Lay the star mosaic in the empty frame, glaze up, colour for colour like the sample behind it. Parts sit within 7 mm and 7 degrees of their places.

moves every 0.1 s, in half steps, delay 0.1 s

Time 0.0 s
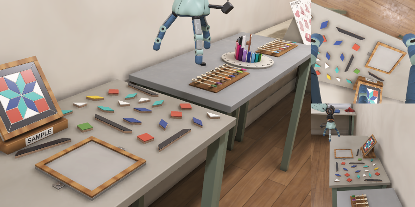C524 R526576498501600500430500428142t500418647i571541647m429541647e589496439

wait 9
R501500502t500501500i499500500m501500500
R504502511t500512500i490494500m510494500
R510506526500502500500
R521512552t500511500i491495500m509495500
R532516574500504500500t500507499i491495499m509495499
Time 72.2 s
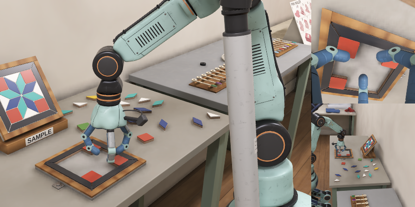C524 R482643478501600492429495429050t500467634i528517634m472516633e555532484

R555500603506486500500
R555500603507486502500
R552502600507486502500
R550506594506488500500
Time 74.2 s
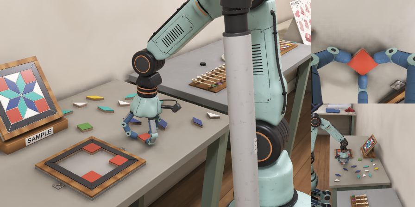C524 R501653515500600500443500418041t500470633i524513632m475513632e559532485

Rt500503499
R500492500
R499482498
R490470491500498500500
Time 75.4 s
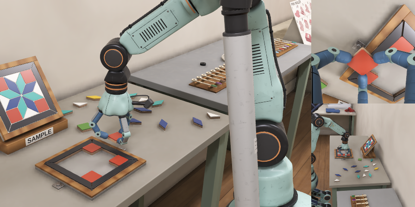C524 R476643492500600501454501411041t500470633i524513632m475513632e550534485

R424500428498486501500
R428504433498488501500
R437508440498490501500
R454520457499494503500i493499498
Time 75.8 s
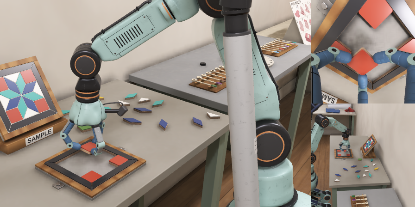C524 R461644477501600500463501407041t500470633i524513632m475513632e537539483

R473530474499496503500
R487528488
R497522497
R500516500500500500500
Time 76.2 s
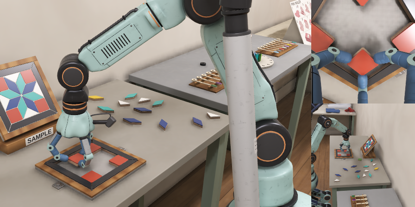C524 R457650473500600500464500407041t500470633i524514632m475513632e531541482

R501510502
hold
hold
R500500500
hold
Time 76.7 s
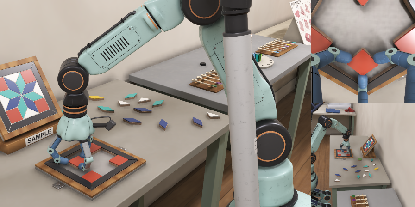C524 R457651473500600500464500407041t500470633i524514632m475513632e531542482

Rt500502499i495498498m505498498
Rt500501500i498499500m502499500
R500502500t500499500i501501500m499500500
Rt500498500i501501500m499501500
R500500500
hold
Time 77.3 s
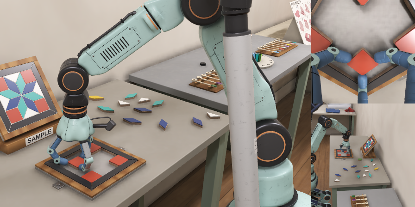C524 R457652473500600500464500407045t500469633i526514633m473514632e531542482

R500498500499500503500
R496492500499500513500
R491486499496500525500
R480490497497500520500i501500500
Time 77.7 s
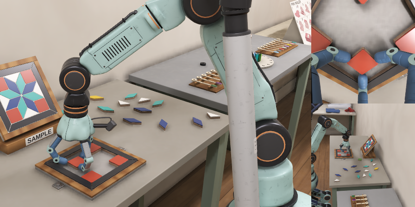C524 R456650473490600499465495407045t500468633i526515633m474515632e535540482

R466498495
R462500495t500501500i501501500
R471500496
R482500496
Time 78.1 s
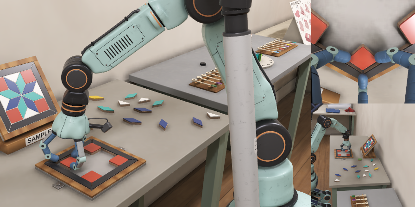C524 R450650472487599498465494407046t500468633i526515633m474514632e531541482

R489500498
hold
hold
R502496499
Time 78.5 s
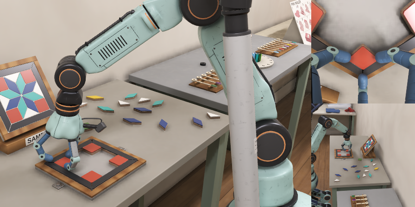C524 R448649472487599498465494407046t500469633i527516633m474514632e530542482

R504492500
R504492500t500501499
hold
hold
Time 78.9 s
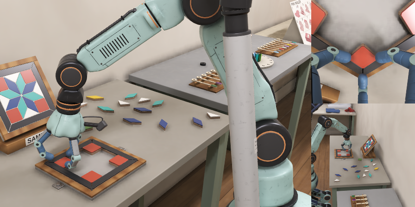C524 R448648472487599498465494407045t500469633i527516633m474515632e531541482

Rm500501500
Rt500503501i496497500m504498501
R500492500499500498500
R501484502501500497500t500504500i496497500m504498500
R506480515501500497500t500501500i499500500m501500500
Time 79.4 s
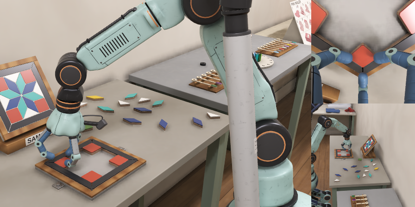C524 R448646472488599498465494407038t500473633i523513633m477513633e532541482

R514480531501500497500t500504498i495497497m505497497
R526486559500502496500t500503500i497499500m502499500
R536494585t500503498i494497497m506497497
R543500604499502498500t500501501i500500501m500500501
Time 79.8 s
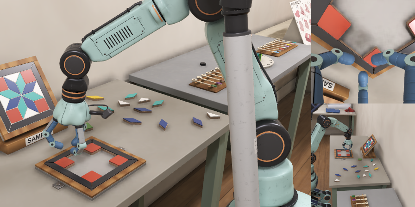C524 R453644484490599499464495407031t500476632i520511632m480511632e536539485

R548500612501504497500t500503499i496498498m505497498
R548500612501504497500t500498501i502501502m498501502
R548500612500504496500t500500501
R549500614502504495500t500499501
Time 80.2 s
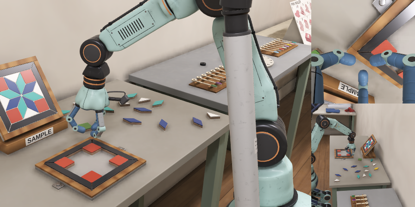C524 R464644509492600498461495408029t500476632i519511632m481511632e542538490

R549500614503504497500
R549500614503504497500
R547500615
R548500617500504496500
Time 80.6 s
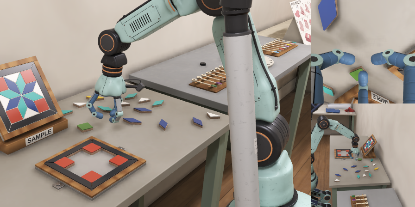C524 R474644534494600499459496409031t500476633i520512633m480512633e543538495

R549500616502504495500
R549500614503504497500
R548500612503504497500
R549500614
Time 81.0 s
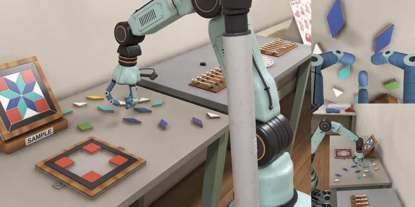C524 R485643559496600499456497410031t500476633i520512633m480512633e542542503

R547502615500502496500
R544504607502504495500
R539512594503504497500
R530524568503502497500
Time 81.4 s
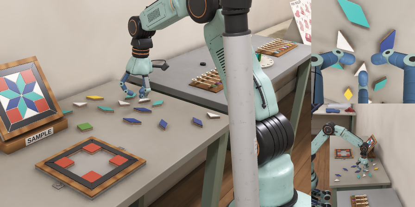C524 R494645582498600499454499411031t500476633i520512633m480512633e540548515

R518538542
R507542519
R502536506
R500522500
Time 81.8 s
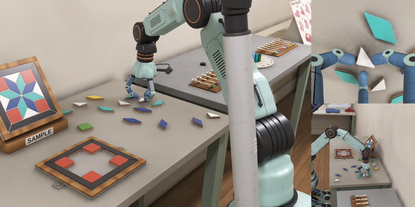C524 R497653588500600500454500411031t500476633i520512633m480512633e539552521

hold
hold
hold
Rt500506500i496497500m504497500
hold
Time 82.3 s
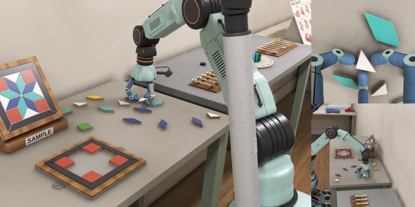C524 R497654588499600500454500411030t500477633i520511633m480511633e538552521

Ri495497500m505497500
Rt500504500i495498500m505498500
Rt500498500i499500500m505498500
Rt500499499i499499499m501500499
Rt500501498i496497497m503498497
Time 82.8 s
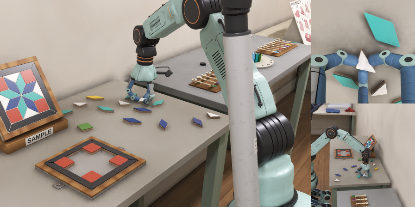C524 R497654588499600500454500411021t500481633i516509634m485508634e538552521

Rt500504498i493496496m505497496
Ri494498497m504498497
hold
R500496500
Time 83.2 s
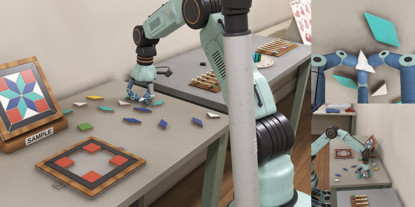C524 R497654588499600500454500411019t500482632i515509633m485508632e538552521

R500488500m505498497
R497476493500504500500i495497497
R494464479500506500500
R487460454500512500500
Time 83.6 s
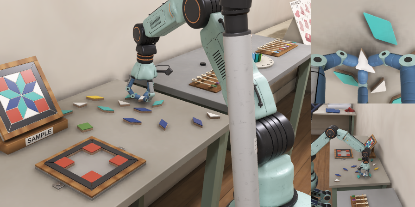C524 R497650587499600500452500412019t500482632i515509633m485508632e539550518

R478464425499522498500m506498497
R472474402497528499500t500503498
R468488390498532501500
R466498387498534501500i494497496
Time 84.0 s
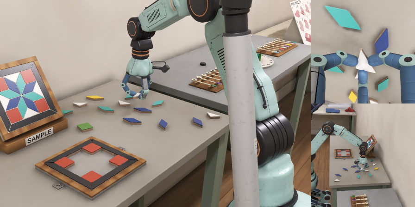C524 R492643570500600501438500422019t500482632i515508633m485508632e542543506

R465500383498534501500m506497496
R466500385498534501500
R465500383498534501500
R465502383498534501500
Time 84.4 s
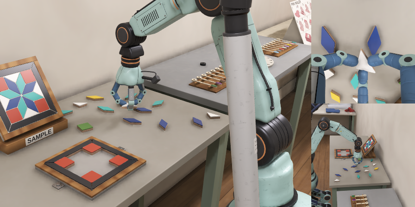C524 R484643541500600501418500443019t500482632i515508632m485508632e545538495

R465502383498534501500
R468500384497534499500
R465500383496534500500
R465500383496534501500
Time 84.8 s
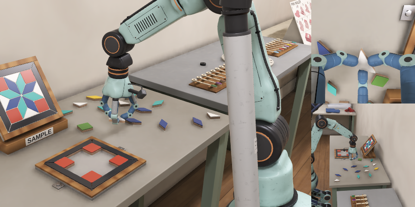C524 R478643519500600501407501463019t500482632i515508632m485508632e547536489

R465500383498534501500
R465500383498534501500
R463502384498534501500
R465502387498532501500
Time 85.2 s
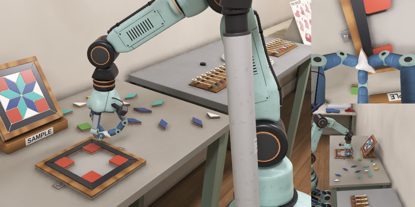C524 R470643493500600501401500487019t500482632i515508632m485508632e545536485

R469506394496530501500
R475514415496524501500
R482528445498516501500
R489532470498510501500t500504498i494497497m507498497
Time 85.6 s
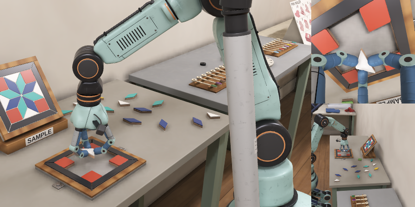C524 R464646472500600501400500509019t500482632i515508632m485508632e538538482

R495528487
R499518498
R499512503
R498508501
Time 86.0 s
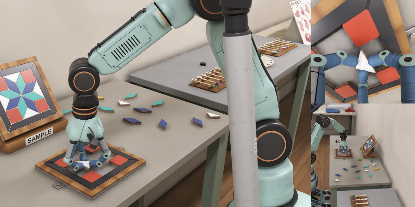C524 R464651470500600500401499511019t500482632i515508632m486508633e536539481

R500504500
hold
hold
hold
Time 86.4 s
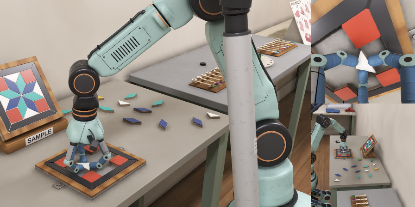C524 R464651470499600500401499511019t500482632i515508632m486508633e535539481

Rt500502498i497498498m503499498
Rt500501500i499500500m501500500
Rt500498500i502501500m498501500
Rt500497500i502501500
hold
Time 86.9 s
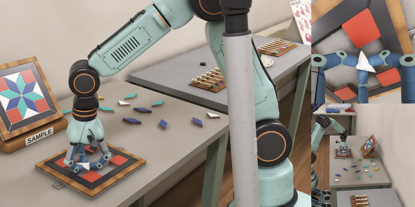C524 R464651470499600500401499510021t500481632i517509633m484509633e535539481

Rt500499500
R499496498493500503500m498501500
R496490495481498511500
R491490486480498514500
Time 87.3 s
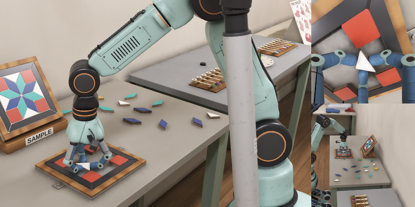C524 R463651470498600496401498510024t500480632i518510633m483510633e537538482

R483494477
R476498470
R478500470
R485500478
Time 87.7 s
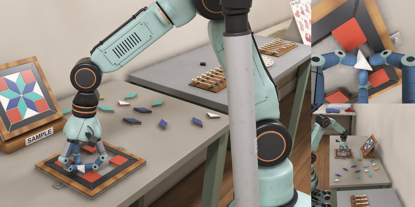C524 R459650464493599489401494510025t500480632i518510633m482510633e536539481

R491502488
Rt500500501
R497500499
R500498500
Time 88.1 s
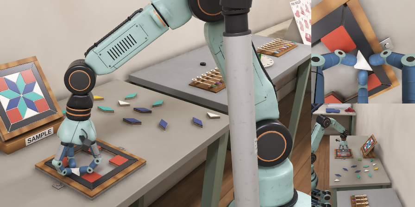C524 R458650462493599489401494510025t500480632i518510633m482510633e535540481

R501494502
R501494504
R501496502
hold
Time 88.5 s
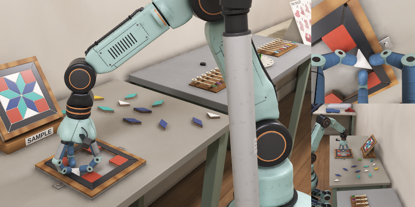C524 R458649462493599489401494510025t500480633i518510633m482510633e535539481

hold
R500492500t500497500i502502500m498502500
R501482502501500497500
R503478514503502497500i502502500
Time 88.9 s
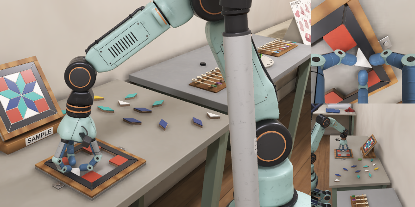C524 R458647463493599489401494510029t500478633i519511633m481511633e536539481

R504480533
R502488563502506499500
R502496591503508497500
R502500610503508497500
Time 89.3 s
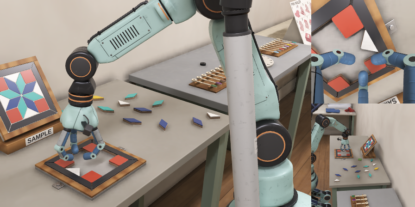C524 R459644479495600491401496515031t500477633i520512633m480512633e538538484

R501500617504510499500
R498500620504510499500
R493500620503508497500
R489500619503510497500
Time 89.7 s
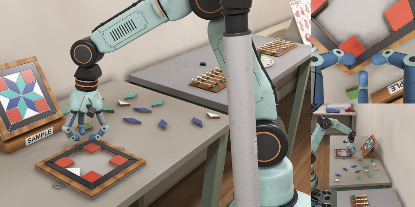C524 R458644502496600493402497520031t500477633i520512633m480512633e536540490

R485500621506510498500
R483500620506510498500
R480500618504510499500
R476500620504510499500
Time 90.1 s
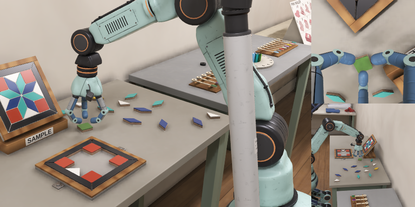C524 R454644528497600495404499528031t500477633i520512633m480512633e529546498

R472500621506510498500
R468502616506510498500
R465502613504510499500
R466504609504508499500
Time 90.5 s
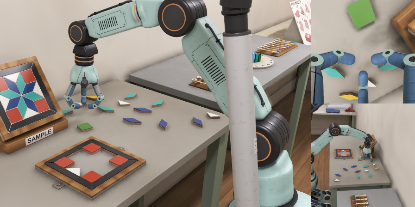C524 R446644557499600497407500536031t500477633i520512633m480512633e520559510

R467510595504508499500
R476524569504506499500
R483538540504504500500
R490540519504502500500
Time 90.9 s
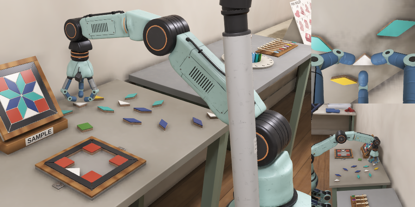C524 R442649569500600499408500539031t500477633i520512633m480512633e512573520

R496536506
R500522500
hold
hold
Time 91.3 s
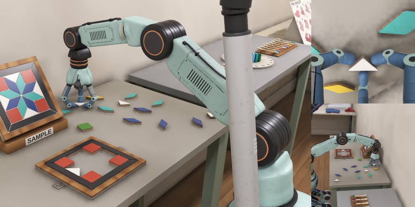C524 R442654570500600500408500540031t500477633i520512633m480512633e511575520

hold
Rt500506500i496497500m504497500
hold
Rt500506500i496497500m504497500
Rt500504500i495497500m505497500
